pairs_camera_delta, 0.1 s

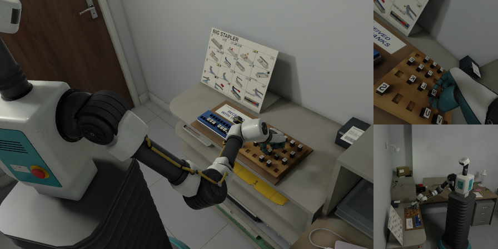R 331 101 1190, 15 73 67, 77 -51 39, 11, tips 15 28 124, 15 65 125, 6 43 74, -10 41 66, -21 39 60. Base. Camera 965, -15 -73 -67

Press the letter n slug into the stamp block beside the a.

position x=+0 y=+2 z=+2 rotation rx=+0.1 ry=+0.0 rz=+0.0 grip=-6 thumb thumb_x=+0 thumb_y=+4 thumb_z=+0 index index_x=+1 index_y=-5 index_z=+0 middle middle_x=+0 middle_y=+0 middle_z=+0 ring ring_x=+0 ring_y=+0 ring_z=+0 little little_x=+0 little_y=+0 little_z=+0 | base forward=+0 left=+0 turn_left=+0.0
